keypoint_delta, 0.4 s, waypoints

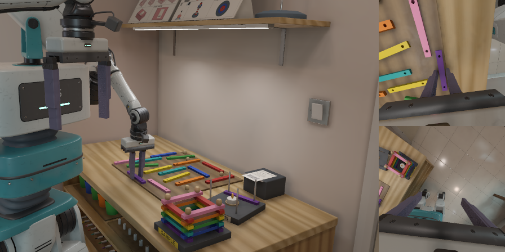R -224 166 765, 0 100 0, -49 0 -87, 128. L -203 549 1438, -6 99 10, -83 0 -56, 27. Base. Camera 572, 1 23 97, 100 -3 0

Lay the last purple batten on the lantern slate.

R500500500 L500496500523500514478500484
